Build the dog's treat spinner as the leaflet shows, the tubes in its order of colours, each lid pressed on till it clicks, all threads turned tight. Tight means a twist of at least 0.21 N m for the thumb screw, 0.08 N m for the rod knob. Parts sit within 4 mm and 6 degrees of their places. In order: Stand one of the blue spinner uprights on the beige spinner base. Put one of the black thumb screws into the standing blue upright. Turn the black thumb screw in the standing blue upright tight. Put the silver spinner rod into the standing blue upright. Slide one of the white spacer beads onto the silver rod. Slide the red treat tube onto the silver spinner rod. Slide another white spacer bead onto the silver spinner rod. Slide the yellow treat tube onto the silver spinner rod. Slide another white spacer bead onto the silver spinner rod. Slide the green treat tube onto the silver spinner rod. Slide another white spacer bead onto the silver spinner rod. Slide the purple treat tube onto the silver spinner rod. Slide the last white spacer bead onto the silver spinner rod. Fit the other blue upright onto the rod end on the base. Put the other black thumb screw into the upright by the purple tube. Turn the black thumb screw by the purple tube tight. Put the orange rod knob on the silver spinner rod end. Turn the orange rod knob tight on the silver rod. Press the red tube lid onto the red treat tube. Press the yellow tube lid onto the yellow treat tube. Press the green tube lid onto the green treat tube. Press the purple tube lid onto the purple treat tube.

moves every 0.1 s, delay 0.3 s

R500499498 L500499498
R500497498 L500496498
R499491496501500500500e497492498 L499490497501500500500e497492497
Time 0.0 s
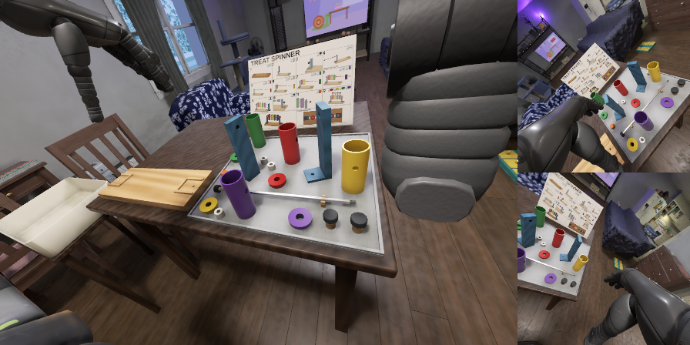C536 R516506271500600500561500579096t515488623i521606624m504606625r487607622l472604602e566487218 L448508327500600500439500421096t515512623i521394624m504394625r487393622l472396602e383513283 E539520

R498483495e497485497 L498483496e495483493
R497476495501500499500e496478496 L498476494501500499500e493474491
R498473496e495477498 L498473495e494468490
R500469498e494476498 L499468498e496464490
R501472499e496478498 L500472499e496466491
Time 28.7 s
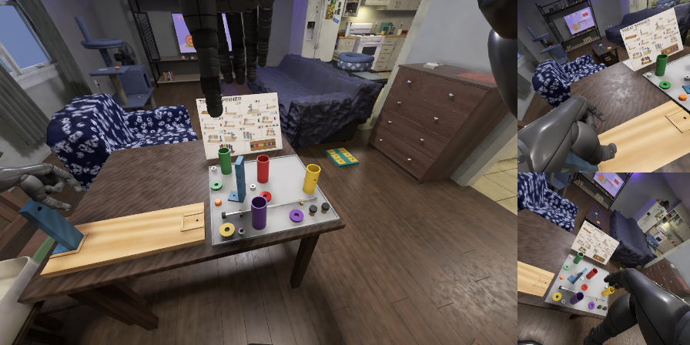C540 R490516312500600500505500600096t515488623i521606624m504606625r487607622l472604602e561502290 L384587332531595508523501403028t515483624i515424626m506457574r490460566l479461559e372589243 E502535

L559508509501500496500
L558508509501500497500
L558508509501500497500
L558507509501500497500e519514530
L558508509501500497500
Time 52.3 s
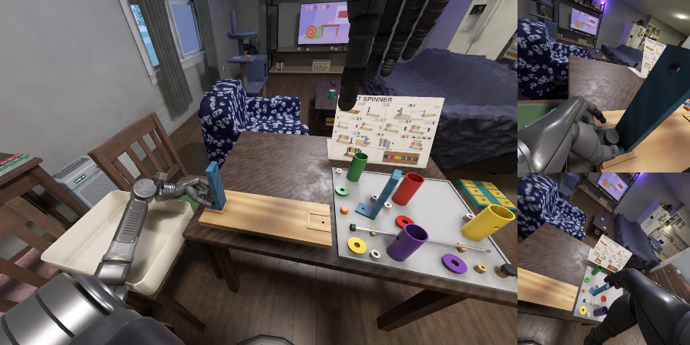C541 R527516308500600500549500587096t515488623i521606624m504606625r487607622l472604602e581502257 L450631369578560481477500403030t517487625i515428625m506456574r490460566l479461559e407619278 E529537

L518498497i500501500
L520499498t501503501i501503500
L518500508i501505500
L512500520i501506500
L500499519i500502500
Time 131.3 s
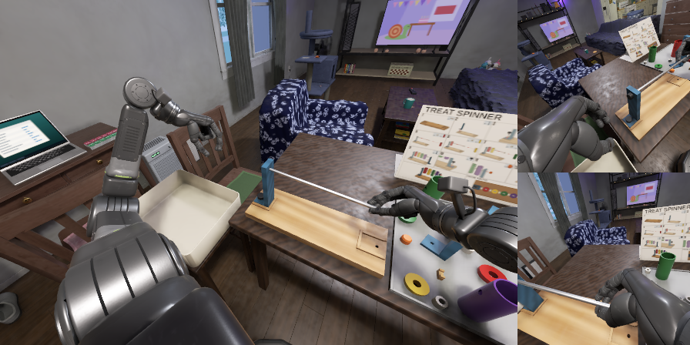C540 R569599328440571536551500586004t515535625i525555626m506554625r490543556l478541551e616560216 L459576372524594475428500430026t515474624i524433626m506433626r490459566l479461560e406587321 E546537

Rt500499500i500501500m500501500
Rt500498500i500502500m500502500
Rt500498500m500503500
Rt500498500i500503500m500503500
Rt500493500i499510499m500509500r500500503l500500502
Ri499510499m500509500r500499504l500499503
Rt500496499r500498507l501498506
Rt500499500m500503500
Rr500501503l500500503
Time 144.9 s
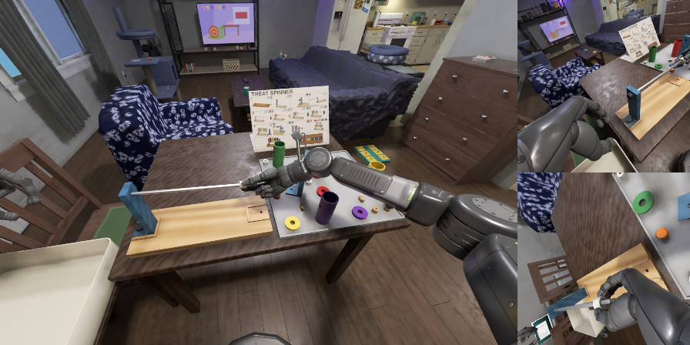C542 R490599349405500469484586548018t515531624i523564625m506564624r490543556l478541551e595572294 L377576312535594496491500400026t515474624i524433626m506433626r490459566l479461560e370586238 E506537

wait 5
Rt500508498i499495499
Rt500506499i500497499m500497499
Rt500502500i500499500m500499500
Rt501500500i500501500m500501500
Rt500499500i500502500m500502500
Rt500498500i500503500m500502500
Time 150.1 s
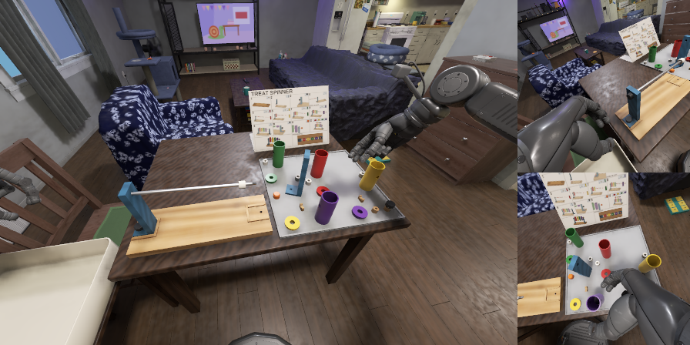C542 R568577352436570468521556580068t515505625i524588625m507588625r490540566l478539559e620545274 L377576311535594496491500400026t515474624i524433626m506433626r490459566l479461560e369586238 E506537

B500489566
B500488572
B500488574
B500488575
B500488570
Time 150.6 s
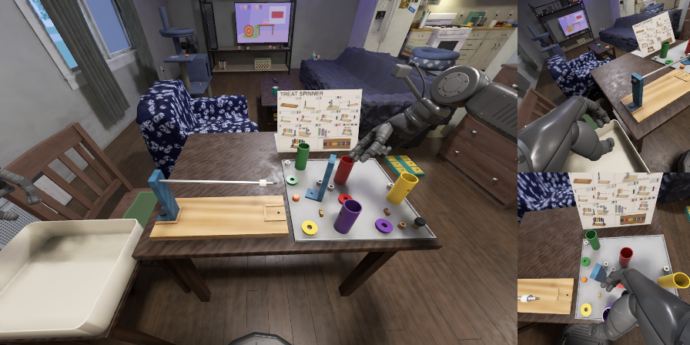C542 R569577352436570468521556580068t515505625i524588625m507588625r490540566l478539559e620545274 L377575311534594496491500400026t515474624i524433626m506433626r490459566l479461560e369586238 E506537

B500489563
B500491552
B500493540
B500496525
hold
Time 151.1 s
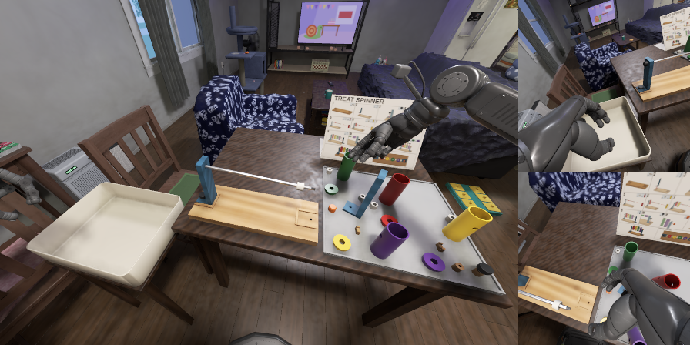C542 R568577352436570468521556580068t515505625i524588625m507588625r490540566l478539559e620545274 L377576312535594497491500400026t515474624i524433626m506433626r490459566l479461560e369586238 E506537

hold
hold
hold
hold
E497500
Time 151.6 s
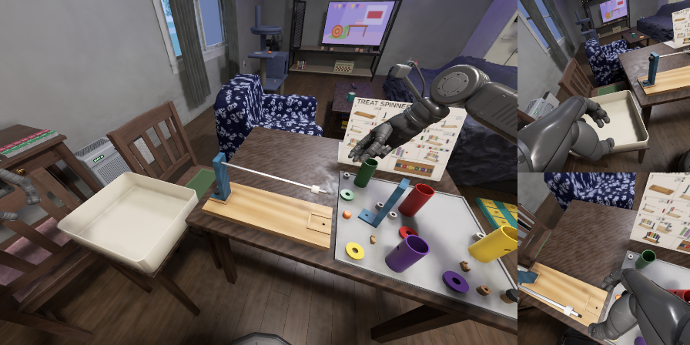C542 R568577352436570468521556580068t515505625i524588625m507588625r490540566l478539559e620545274 L377576311535594497491500400026t515474624i524433626m506433626r490459566l479461560e369586238 E506537

E479500
E450500
E421500
E406500
E413500
E441500
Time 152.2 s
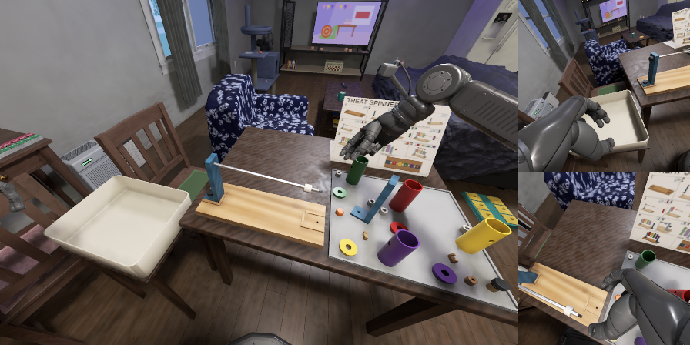C542 R560577357439570464515556582068t515505625i524588625m507588625r490540566l478539559e617545283 L371576303535594499498500400026t515474624i524433626m506433626r490459566l479461560e369586229 E502537

hold
hold
hold
hold
hold
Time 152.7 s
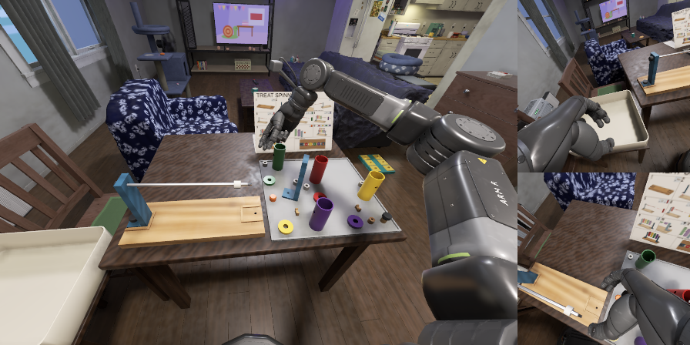C542 R508577370457570443483556581068t515505625i524588625m507588625r490540566l478539559e588545323 L354576249533594512535500406026t515474624i524433626m506433626r490459566l479461560e379586180 E479537

hold
R512498505503499498500
R523496512507498496500
R536493519510497494500
R543493522512497493500
R547495524514496492500
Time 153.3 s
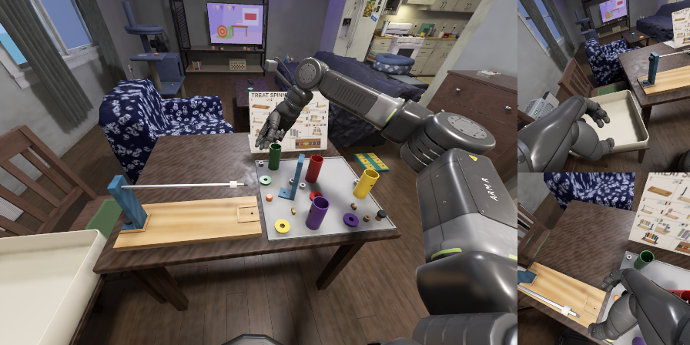C542 R508577371459572444483554582068t515505625i524588625m507588625r490540566l478539559e587545324 L353576247532594512537500407026t515474624i524433626m506433626r490459566l479461560e380586178 E479537

R547500523514496492500e516498491
R546507523515496492500e518499489
R544514522515496491500
R541522521515496491500
R539530519514496491500
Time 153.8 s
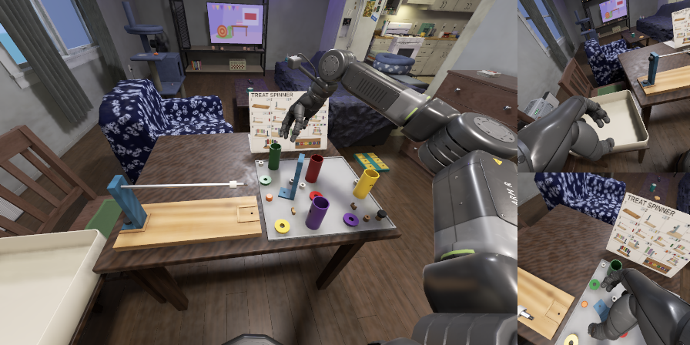C542 R530576383472587459483538591068t515505625i524588625m507588625r490540566l478539559e594543320 L353575247532594512537500407026t515474624i524433626m506433626r490459566l479461560e380586178 E479537

R537533518514496492500
R535534517514496492500
R534536517514496492500
R533536516513496493500
R529531514512497494500
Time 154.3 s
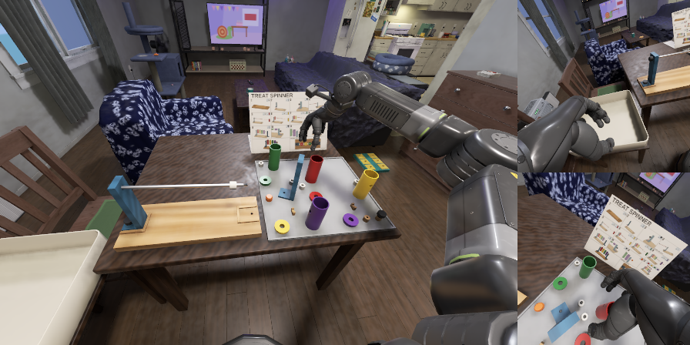C541 R550590394488597480480517597068t515505625i524588625m507588625r490540566l478539559e602548315 L353576247532594512537500407026t515474624i524433626m506433626r490459566l479461560e380587178 E479537

R523524511509498495500
R512513506506499497500
R505505502
hold
hold
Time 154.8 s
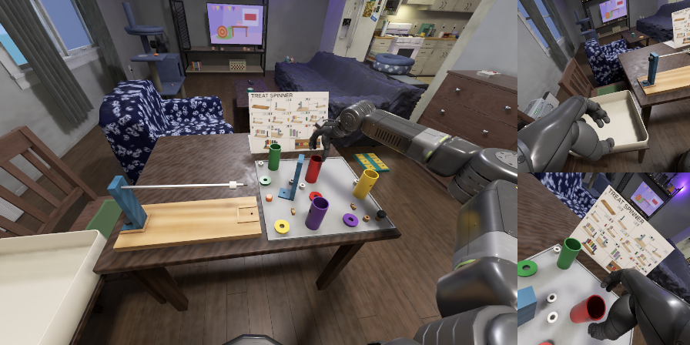C541 R564605401500600499476501597068t515505625i524588625m507588625r490540566l478539559e608554310 L353576247532594512537500407026t515474624i524433626m506433626r490459566l479461560e380587178 E479537

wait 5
R499499500
hold
hold
hold
hold
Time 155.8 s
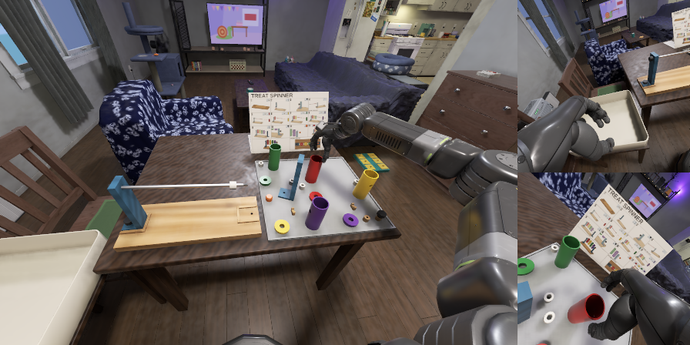C541 R564605402500600500476500597068t515505625i524588625m507588625r490540566l478539559e609554310 L353576247532594512537500407026t515474624i524433626m506433626r490459566l479461560e380587178 E479537

hold
Re500508500
Re500513500
Re500517499
Re498517501
Re497518501
Re497516501
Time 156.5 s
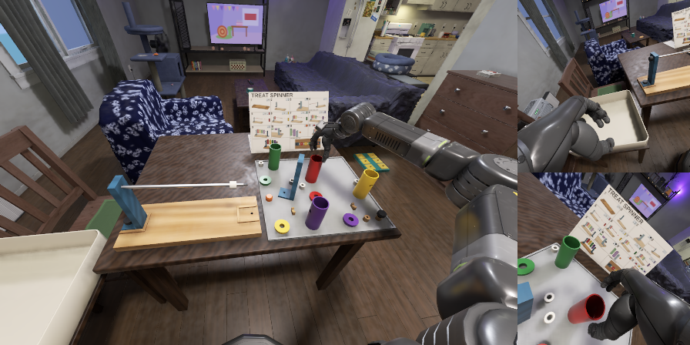C542 R564605402500600500476500597068t515505625i524588625m507588625r490540566l478539559e609557310 L353576247532594512537500407026t515474624i524433626m506433626r490459566l479461560e380586178 E479537

Re497516501
Re496516501
Re495518501
Re494518501
Re493519501
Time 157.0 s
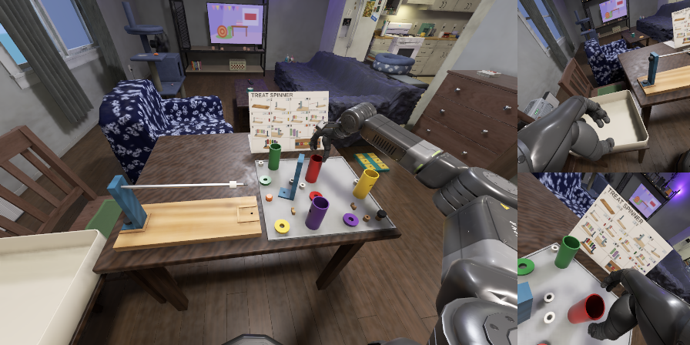C542 R564605402500600500476500597068t515505625i524588625m507588625r490540566l478539559e608565310 L353575247532594512537500407026t515474624i524433626m506433626r490459566l479461560e380586178 E479537

Re491520502
Re490521502
Re490518502
hold
hold
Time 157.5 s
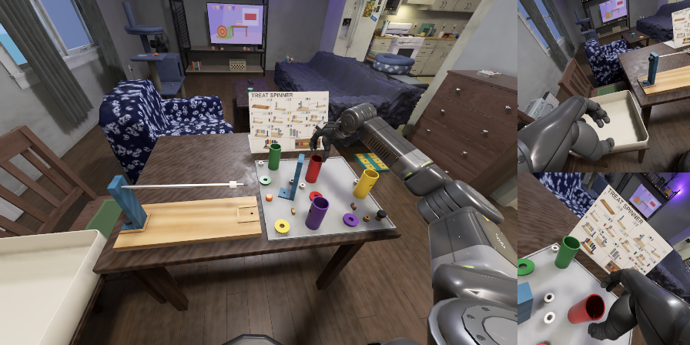C542 R564605402500600500476500597068t515505625i524588625m507588625r490540566l478539559e605574310 L353576247532594513537500407026t515474624i524433626m506433626r490459566l479461560e380586178 E479537

hold
hold
R501515500
R501529500
R501531500
R500521501500499500500
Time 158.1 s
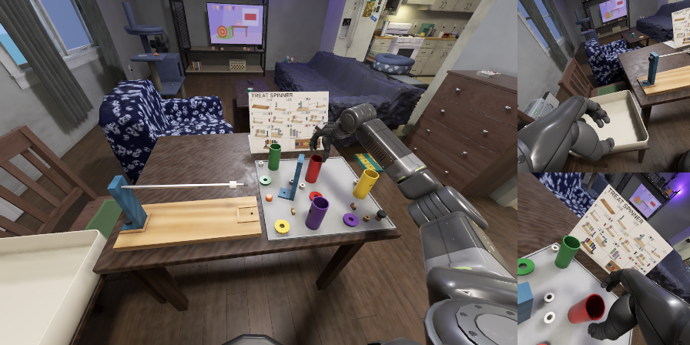C542 R564605402500600500476500597068t515505625i524588625m507588625r490540566l478539559e602579310 L353576247532594512537500407026t515474624i524433626m506433626r490459566l479461560e380587178 E479537

R500511500
hold
hold
Rt500502500i500497500m500497500
Rt500507500i500492500m500492500
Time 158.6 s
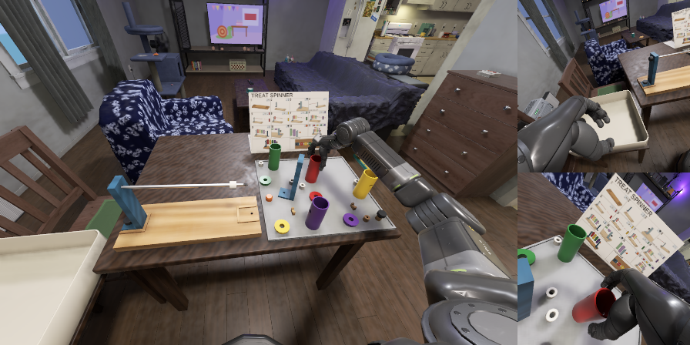C542 R564616402500600500475500597068t515505625i524588625m507588625r490540566l478539559e602582309 L353576247532594512537500407026t515474624i524433626m506433626r490459566l479461560e380587178 E479537

Rt500511500i500488500m500488500
Rt500511500i500488500m500488500
Rt500510500i500495500m500494500
Rt500499500i500499500m500499500
Rt501507499i499497500m500497499r500500499l501500499
